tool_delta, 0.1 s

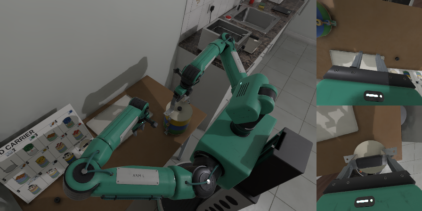R 185 782 690, -11 99 9, 69 0 73, 100. L -36 850 503, -1 100 0, -68 -1 -74, 41. Base. Camera 1034, 6 78 63, 100 -8 0

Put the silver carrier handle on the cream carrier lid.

R498499498500500500490 L500500500500500500500 B500500500
